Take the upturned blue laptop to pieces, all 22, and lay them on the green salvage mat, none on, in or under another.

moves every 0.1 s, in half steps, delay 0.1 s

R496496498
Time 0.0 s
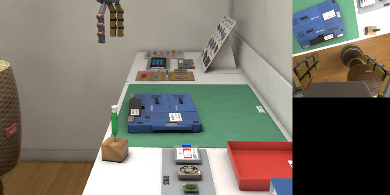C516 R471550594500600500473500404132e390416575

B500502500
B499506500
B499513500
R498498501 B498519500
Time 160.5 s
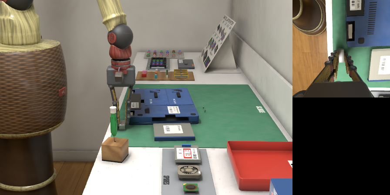C516 R479618592500600500600500500018e438456625

hold
hold
hold
hold
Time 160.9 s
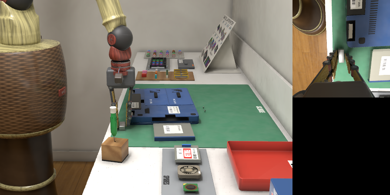C516 R479618592500600500600500500025e438457625

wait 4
R497496503
hold
hold
hold
R500484503
R500472503
R500458503
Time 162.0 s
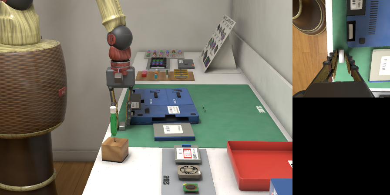C516 R479617592500600500600500500025e438456625

R497452508500500500525
R504452531500500497500
R509458562500500494500
R512470587501500492500
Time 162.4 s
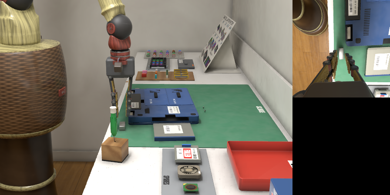C516 R479609594501600500600499500025e435450629

R514480599501500492500
R515490606501500492500
R517494607501498492500
R516500610502498490500
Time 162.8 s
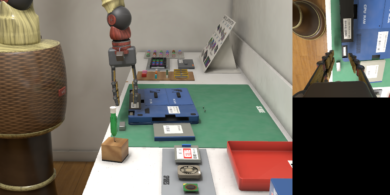C516 R483604614507600499600493500050e434444641

R517502607502500490500
R514510602502500490500
R514514592502500490500
R509520569502500493500
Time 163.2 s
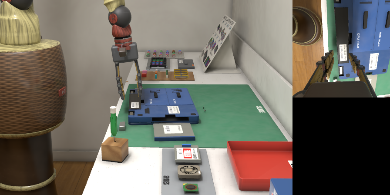C516 R487605636514599499599486500050e435442653

R507522544502500496500
R503516521
hold
hold
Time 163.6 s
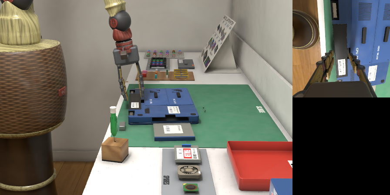C516 R488610647517599499599483500050e438445659

hold
R499498498500500497500
hold
R496504498
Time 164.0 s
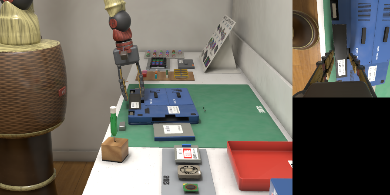C516 R489610647517598500598483500050e437445659

R497512497
R497520497
R499520498
R497514500
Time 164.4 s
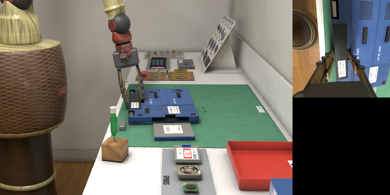C516 R489613647518598500598482500050e437448658

R497506500
hold
hold
hold
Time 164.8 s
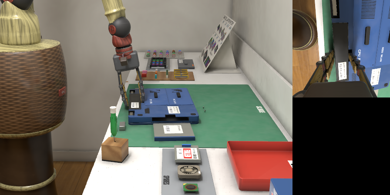C516 R489615647518598500598482500050e438450658

hold
R497500497
R496500495
hold
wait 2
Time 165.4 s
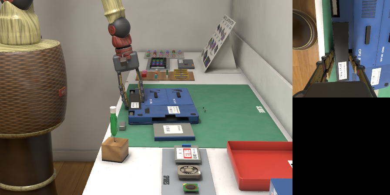C516 R489616646518598500598482500050e438450658

R499496498500500500494
R499496498500500500485
hold
R499498498
hold
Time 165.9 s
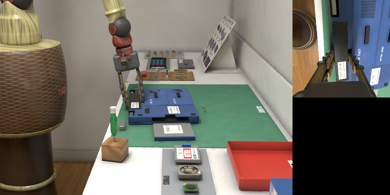C516 R489615646518598500598482500046e438450658

hold
hold
hold
hold
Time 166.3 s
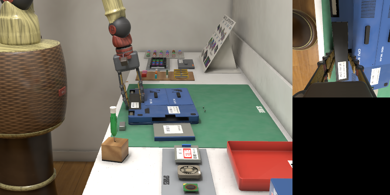C516 R489615646518598500598482500045e438450658

R497496500
R496486498
R497474497
R497472497
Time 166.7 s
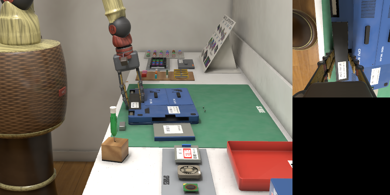C516 R489615646518598500598482500045e438450658

hold
hold
hold
R499492498
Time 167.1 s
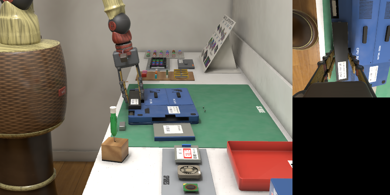C516 R489612646518598500598482500045e437447658

R499484498
R497476497
R500474497
R524468487
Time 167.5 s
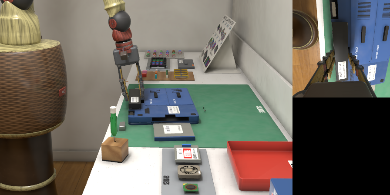C516 R489609646518598500598482500045e436445658

R550468475
R576472463
R592482457
R602484453
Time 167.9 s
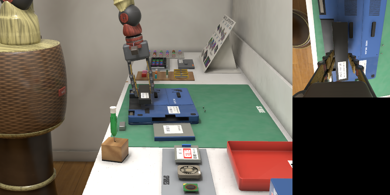C516 R501604640517599500599483500045e439444657

R604486452
R607488449
R607490449
R608494451
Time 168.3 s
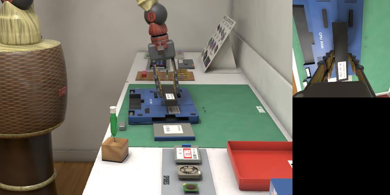C516 R523603630517599500599483500045e448450652

R608494451
R608496451
R607498449
R607500449
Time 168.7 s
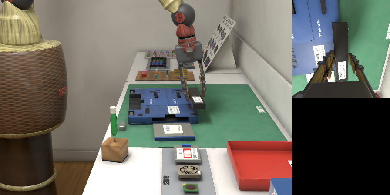C516 R547603620517599500599483500045e459462647

R605502451
R602506453
R597512456
R581518462
